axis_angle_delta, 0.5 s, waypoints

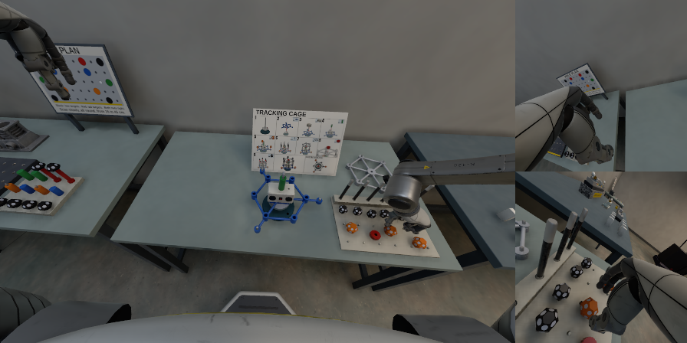R 420 -501 856, 0 0 -100, -15 -99 0, 51, tips 13 17 134, 26 84 135, 7 85 135, -11 43 71. L 503 417 1312, 0 0 -100, -87 -49 0, 35, tips 13 -16 134, 16 -87 136, 7 -47 80, -11 -43 71. Base. Camera 132 2 1486, 64 2 -77, 3 -100 0

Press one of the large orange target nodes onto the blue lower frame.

right position: -0.2 -0.1 -4.2; rotation: -0.03 0.42 -0.91 0.6; thumb: 0.0 0.0 0.0; index: 0.0 0.0 0.0; middle: 0.0 0.0 0.0; ring: 0.0 0.0 0.0
left gripper: 3.4; thumb: 0.0 0.0 0.0; index: 0.0 0.0 0.0; middle: 0.0 0.0 0.0; ring: 0.0 0.0 0.0
base: 0.0 0.0 0.0
